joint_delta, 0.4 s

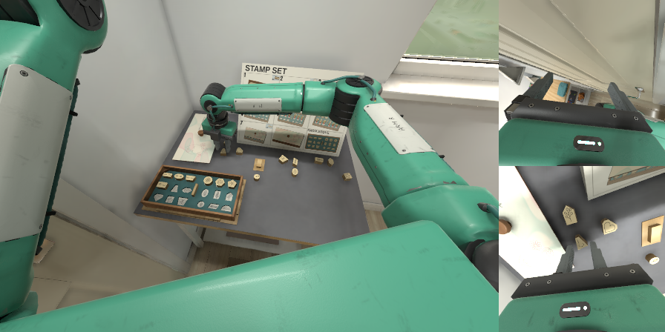R joints 87 17 -96 84 -93 83 -82, 621 -19 42, 0 0 -100, -51 -86 0, 33. L joints 118 -16 3 80 -141 -113 -74, 238 295 767, -39 76 -52, 68 -15 -72, 110. Torso joints 543. Base. Head -12 52. Camera 129 -16 547, 60 -13 -79, -21 -98 0

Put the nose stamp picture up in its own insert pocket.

R487500493498489487495500 B500500500
